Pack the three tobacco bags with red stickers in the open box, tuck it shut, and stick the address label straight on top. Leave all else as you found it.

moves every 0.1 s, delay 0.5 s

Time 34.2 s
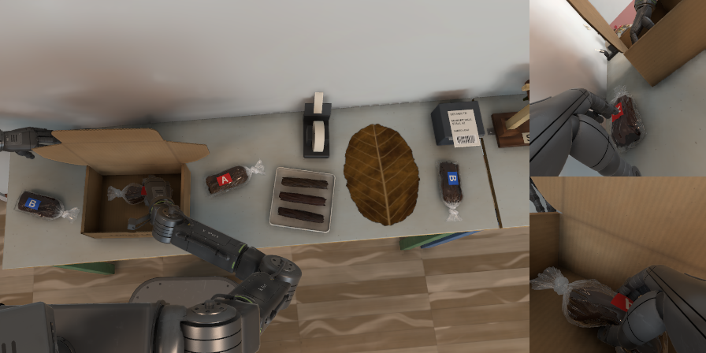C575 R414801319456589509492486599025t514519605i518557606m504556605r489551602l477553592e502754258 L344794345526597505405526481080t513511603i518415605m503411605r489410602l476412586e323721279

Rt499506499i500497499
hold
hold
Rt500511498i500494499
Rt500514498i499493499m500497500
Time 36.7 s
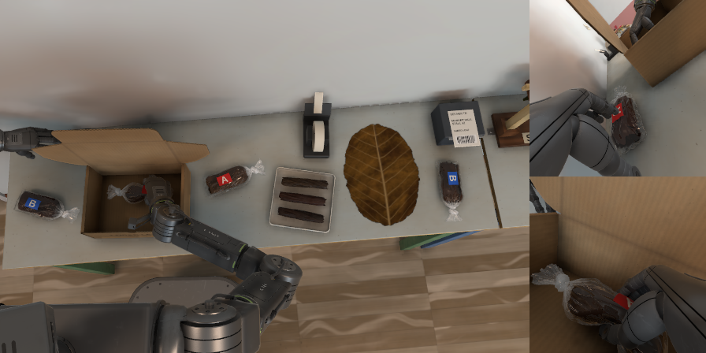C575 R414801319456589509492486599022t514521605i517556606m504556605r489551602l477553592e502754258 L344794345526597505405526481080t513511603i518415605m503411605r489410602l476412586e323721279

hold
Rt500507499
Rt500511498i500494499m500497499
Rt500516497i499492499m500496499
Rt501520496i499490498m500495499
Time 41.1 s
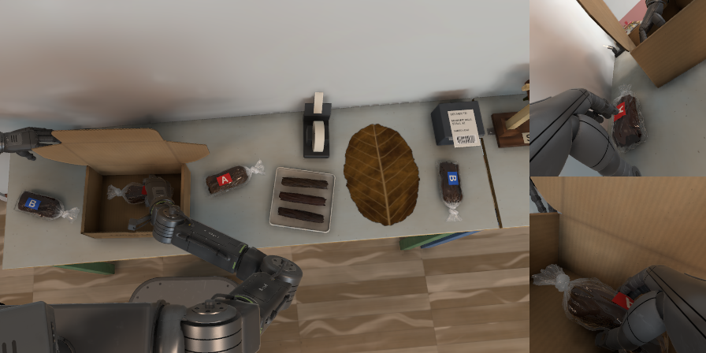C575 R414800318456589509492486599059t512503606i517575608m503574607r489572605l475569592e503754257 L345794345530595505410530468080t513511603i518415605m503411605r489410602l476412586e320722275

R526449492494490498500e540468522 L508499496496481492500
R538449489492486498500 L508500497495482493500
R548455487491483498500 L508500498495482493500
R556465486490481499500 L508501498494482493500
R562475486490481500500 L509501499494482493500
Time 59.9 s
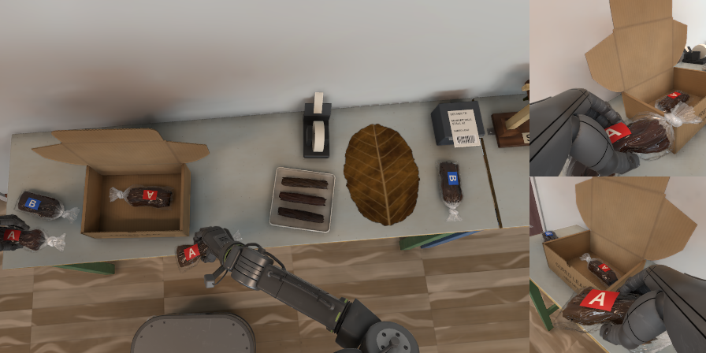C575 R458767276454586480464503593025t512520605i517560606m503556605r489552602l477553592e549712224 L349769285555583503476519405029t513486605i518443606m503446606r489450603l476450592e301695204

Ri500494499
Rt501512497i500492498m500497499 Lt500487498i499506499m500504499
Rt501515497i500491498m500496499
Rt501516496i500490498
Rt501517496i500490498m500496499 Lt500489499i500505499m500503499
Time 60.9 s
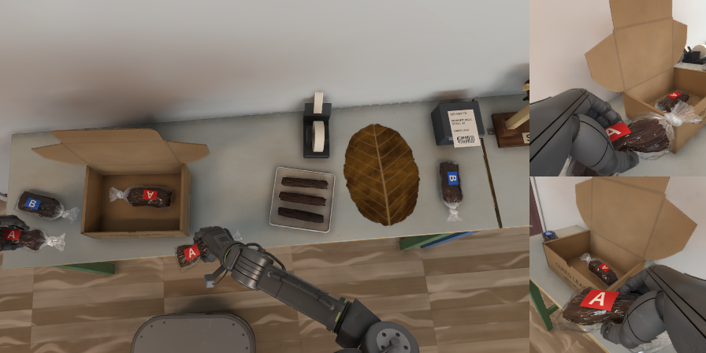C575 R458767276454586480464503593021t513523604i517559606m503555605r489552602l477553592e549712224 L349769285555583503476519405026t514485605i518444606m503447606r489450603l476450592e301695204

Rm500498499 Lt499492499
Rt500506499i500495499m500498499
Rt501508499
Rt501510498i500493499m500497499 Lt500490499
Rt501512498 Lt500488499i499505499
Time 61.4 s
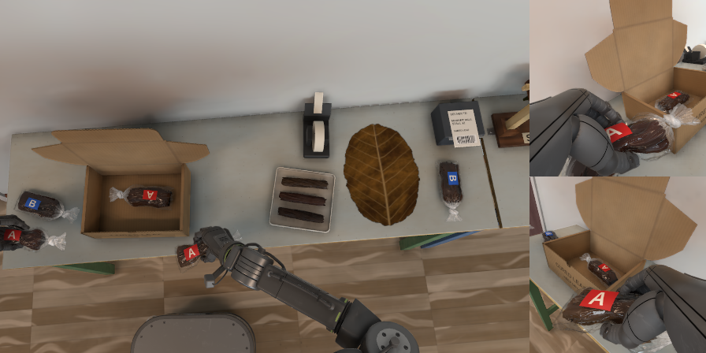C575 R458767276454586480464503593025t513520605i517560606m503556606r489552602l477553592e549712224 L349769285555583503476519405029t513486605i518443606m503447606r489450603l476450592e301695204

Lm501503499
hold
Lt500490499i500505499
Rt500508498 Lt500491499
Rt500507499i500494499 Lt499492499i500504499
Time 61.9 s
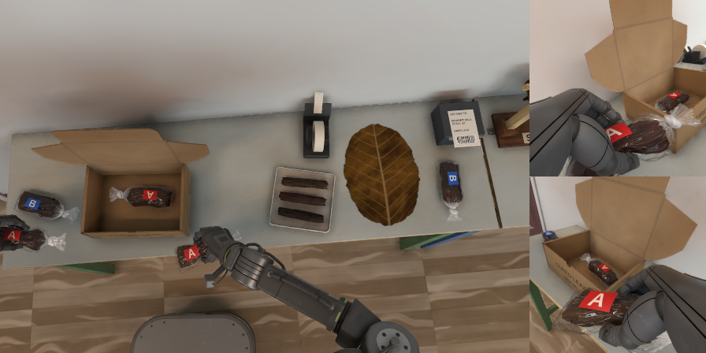C575 R458767276454586480464503593026t512519605i517560606m503556606r489552602l477553592e549712224 L349769285555583503476519405029t513486605i518443606m503447606r489450603l476450592e301695204

Ri500495499m500498499
Lt499492499
R492500504500501500500 Lt499492499m500502499
R478502512499502500500
R463502522499504500500i500494499
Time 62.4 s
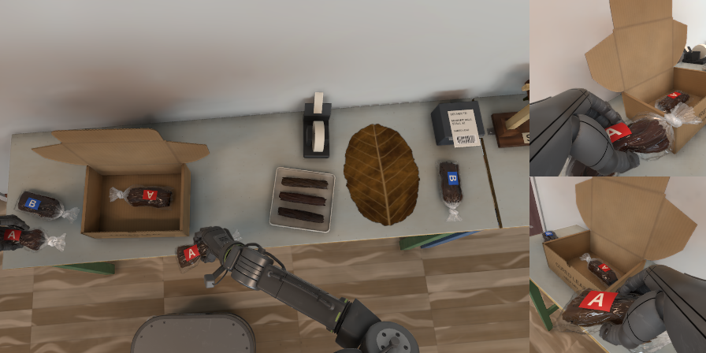C575 R458767276454586480464503593026t512520605i517560606m503556606r489552602l477553592e549712224 L349769285555583503476519405028t513486605i518443606m503447606r489450603l476450592e301695204

R453501530498505500500t501510498m500497499 Lt500490499m500503499
R447499534497505500500 Lt500488499i500506499
R445498535497505499500l500499500 Lt500487498m501504499
R444499534497505499500
R444500534497505499500t501510498i500493499m501496499e444518542 Lt500490499i500505499
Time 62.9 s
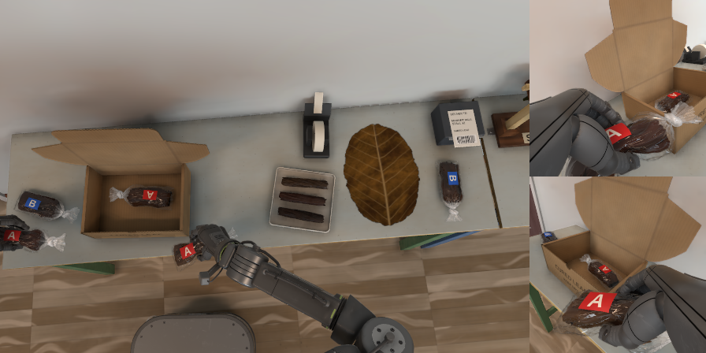C575 R452767279454586480465503594027t512519605i517560606m503557606r489552602l477553592e545717229 L349769285555583503476519405030t513487605i518443606m503446606r489450603l476450592e301695204

R445506532497504500500e443514537 Li500504499m500502499
R446515530498503500500e443513531 Lt499492499
R451528525499503500500m500497499 Lt499492499
R458540519t501509499i500494499 Li499504499
R468550512t501508499 Lt499492499
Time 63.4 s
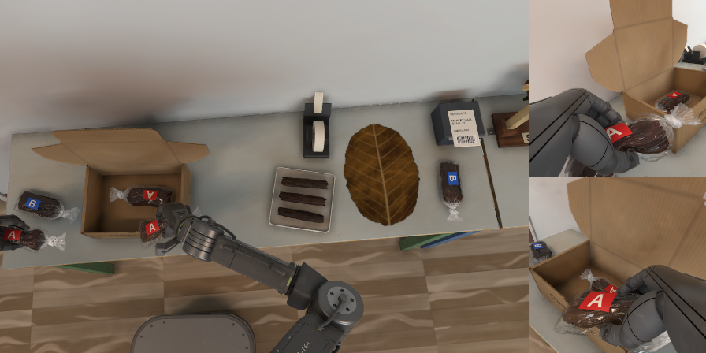C575 R429767293453586479472508596026t512520605i517560606m503557606r489552602l477552592e525729246 L349769285555583503476519405027t514485605i518443606m503447606r489450603l476450592e301695204

R479555507t500507499i500495499m500498499
R488552504t500507499 Lt499490499
R494544501t500506499i500496499 Lt499488499i500505499m500503499
R498534500 Lt500487499i500506499
R500526499501501500500e490506497
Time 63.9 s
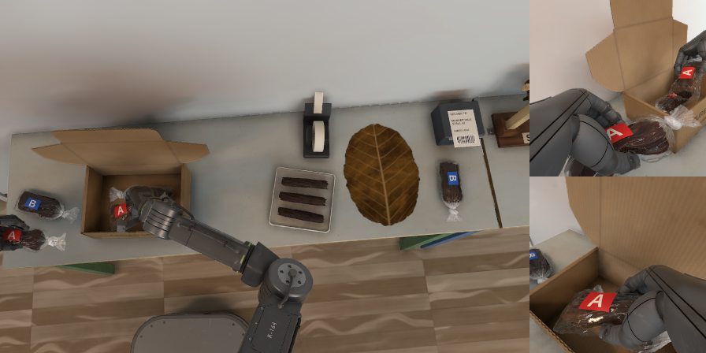C575 R409779303453585478475511596026t512519605i518560606m504556606r489552602l477552592e503736253 L349769285555583503476519405029t514487605i518443606m503447606r489450603l476450592e301695204

R501518499t501510498i500494499m500497499 Lt499490499i500505499
Rt501513498i500492499m500496499 Ll501501500
Rt501514497i500492498 Lt499491499
Rt501514497i500492498 Lt499492499i500504499
Rt501512498i500493499 Lr500503499l500502500
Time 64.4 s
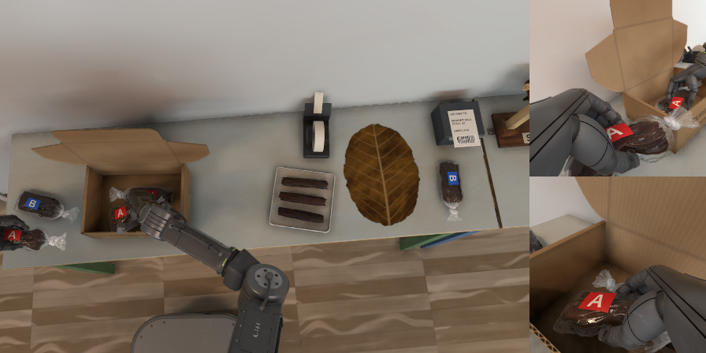C575 R405797304452585478475511596029t512517605i518561606m504557606r489552602l477552592e494741251 L349769285555583503476519405028t514485605i518443606m503447606r489450603l476450592e301695204

Rt501510498i500494499
Rt501509498i499495499
Rt501507499m500498499
Ri500496499m500499499
Rt500507499
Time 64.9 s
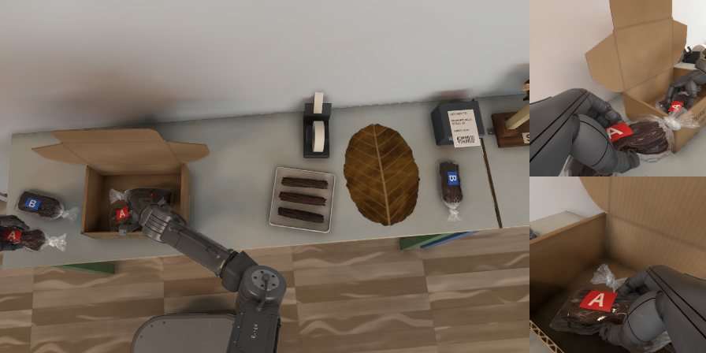C575 R405799304452586480476510597024t512520605i518559606m504555606r490551602l478552592e494741250 L349769285555583503476519405029t513486605i518443606m503447606r489450603l477450592e301695204

Ri500495499m500498499 Lt500492499
Rt500511498i500494499
Rt501512498i500493499m500497499
Rt501513498
hold
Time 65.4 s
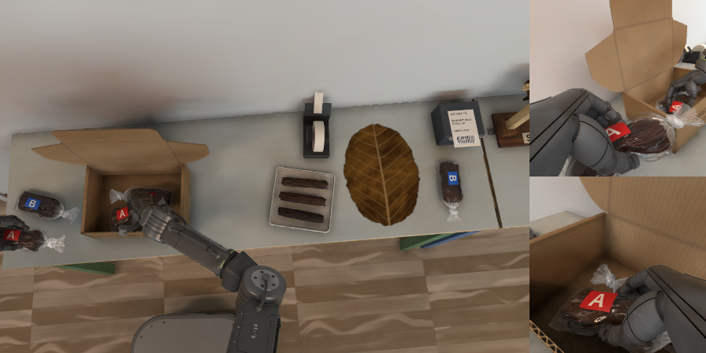C575 R405799304453586480476510597027t513518605i518560606m504556606r490551602l478552592e494741250 L349769285555583503476519405029t513487605i518443606m503447606r489450603l476451592e301695204

Rt501510498
Rt501508498i499495499
Rt500507499m500498500
Rt500506499i500496499
Rt500507499i500495499m500498499 Lt499490499
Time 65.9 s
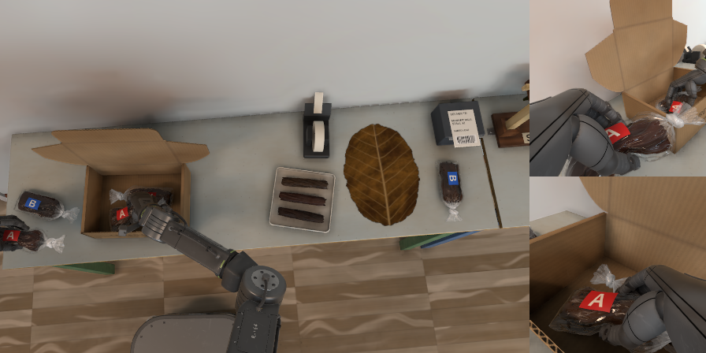C575 R405799304453586480476510597025t512520605i518559606m504556605r490551602l478552592e494741250 L349769285555583503476519405030t513488605i518443606m503447606r489451603l476451592e301695204

Ri500495499 Lt499489499
hold
Rt501509498
Rt501511498i500494499 Lt499490499
hold
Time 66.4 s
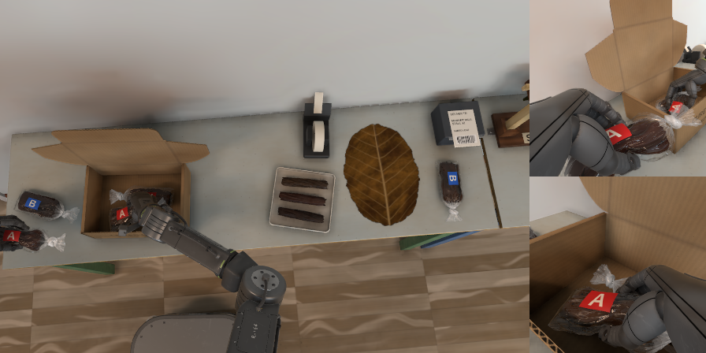C575 R405799304452586480476510597027t512518605i518560606m504556606r490550602l478552592e494741250 L349769285555583503476519405030t513488605i518443606m503447606r489451603l476451592e301695204

Rt501513498i500493499m500497499 Lt499491499
Rt501514497i500492498
Rt501513498i500493499
Rt500510498i500494499
Rt500509498m500498499
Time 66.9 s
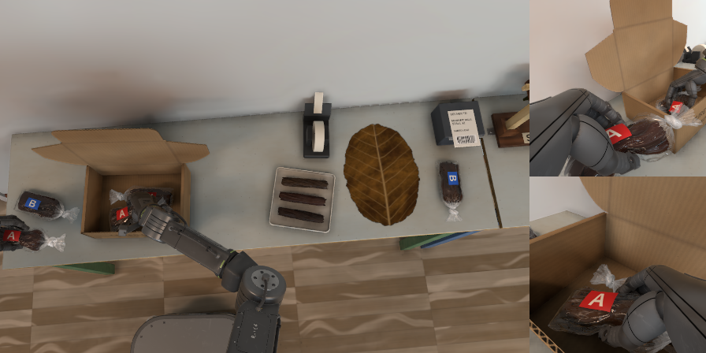C575 R405799304453586480476510597027t513518605i518560606m504556605r490550602l478552592e494741250 L349769285555583503476519405029t513487605i518443606m503447606r489451603l476451592e301695204

Rt500507498i499495499
Rt500506499i499496499m500499499
hold
Rt501511498i500494499m500498499
Rt501515497i500492498m500497499
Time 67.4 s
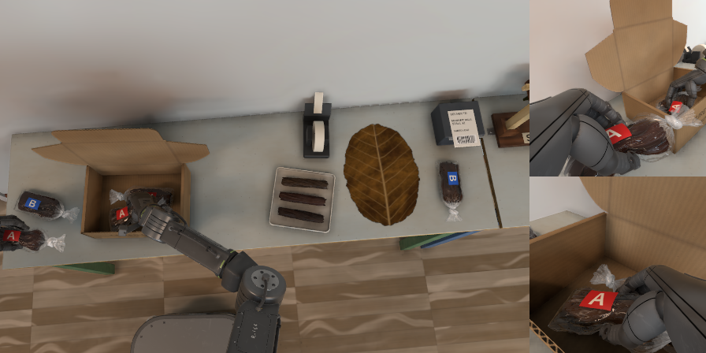C575 R405799304453586480476510597025t513520605i518559606m504555605r490550602l478552592e494741250 L349769285555583503476519405029t513487605i518443606m503447606r489451603l476451592e301695204

Rt501516497m500496499
hold
Rt501512497i500493499
Rt501510498i500494499m500498499
Rt501508498i500495499
Rt501507498i500495499m500499499
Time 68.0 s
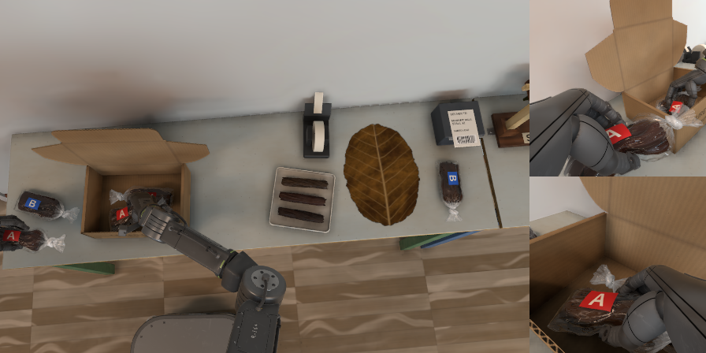C575 R405799304452586480476510597024t512520605i518559605m504555605r490550602l478552592e494741250 L349769285555583503476519405029t513487605i518443606m503447606r489451603l476451592e301695204

Rt500507499
hold
Rt501513497i500493498m500497499
Rt501515497
Rt501514497
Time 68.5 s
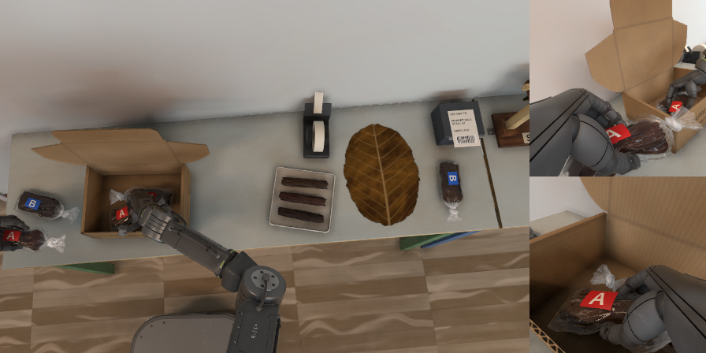C575 R405799304452586480476510597024t513520605i518559605m504555605r490550602l478552592e494741250 L349769285555583503476519405029t513487605i518443606m503447606r489451603l476451592e301695204

Rt501514497i499493499
Rt501513497
hold
Rt501511498i500493499
Rt501509498i500494499
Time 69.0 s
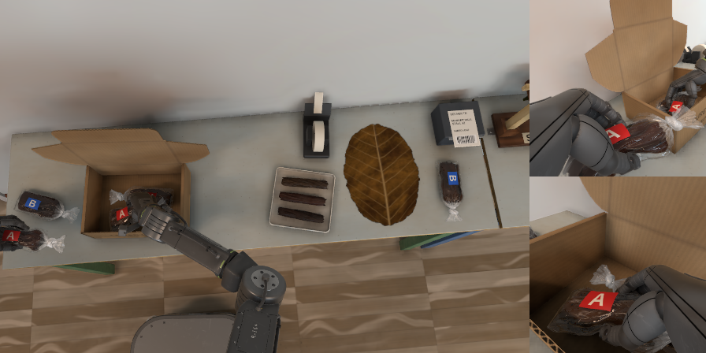C575 R405799304453586480476510597023t512521604i518558605m504555605r490550602l478552592e494741250 L349769285555583503476519405030t514487605i518443606m503447606r489451603l476451592e301695204

Rt501508498i500495499m499498499
Rt500507499m499499500
Rt500507499i500496499
Ri500495499
Ri500495499
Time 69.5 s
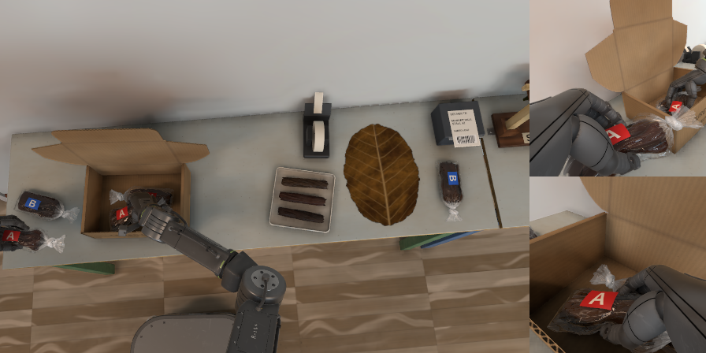C575 R405799304453586480476510597023t512521605i517559606m504555605r490550602l478552592e494741250 L349769285555583503476519405030t514487605i518443606m503447606r489451603l476451592e301695204

hold
hold
hold
hold
hold
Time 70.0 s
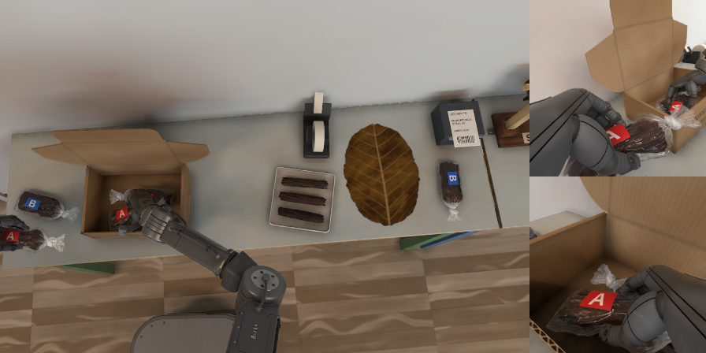C575 R405799304452586480476510597026t512519605i518559606m503555606r490550602l478552592e494741250 L349769285555583503476519405030t513487605i518443606m503447606r489451603l476451592e301695204

Rt501508499
hold
hold
hold
hold
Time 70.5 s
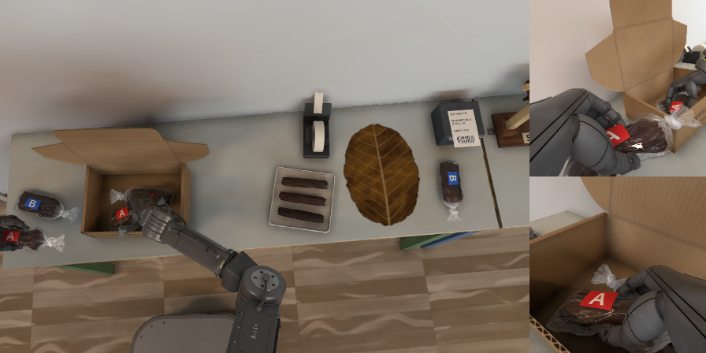C575 R405799304453586480476510597026t512518605i518559606m503555606r490550602l478552592e494741250 L349769285555583503476519405030t513487605i518443606m503447606r489451603l476451592e301695204

hold
hold
hold
hold
hold
hold
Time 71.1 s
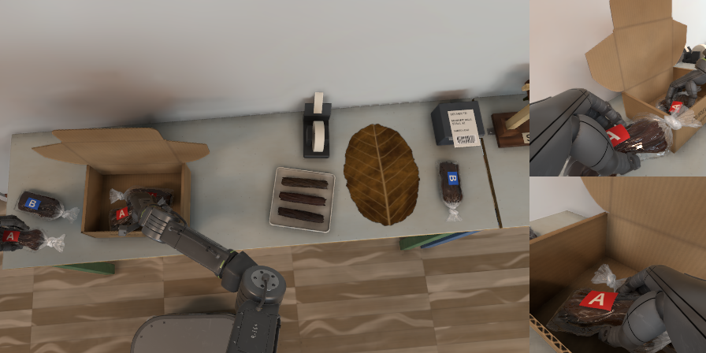C575 R405799304452586480476510597027t512518605i518559606m503555606r490550602l478552592e494741250 L349769285555583503476519405030t514487605i518443606m503447606r489451603l476451592e301695204

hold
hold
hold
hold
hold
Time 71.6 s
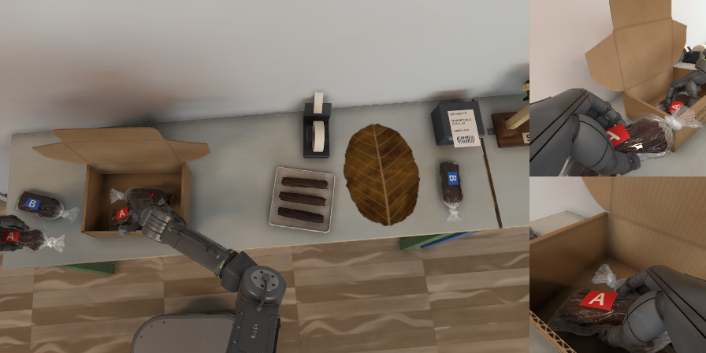C575 R405799304452586480476510597027t512518605i518559606m503555606r490550602l478552592e494741250 L349769285555583503476519405030t513487605i518443606m503447606r489451603l476451592e301695204

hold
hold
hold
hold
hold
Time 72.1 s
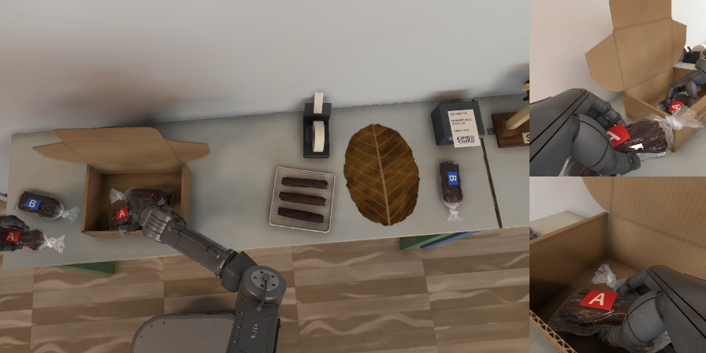C575 R405799304452586480476510597027t512518605i518559606m503555606r490550602l478552592e494741250 L349769285555583503476519405030t513487605i518443606m503447606r489451603l476451592e301695204

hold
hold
Ri500495499
hold
Rt501509498
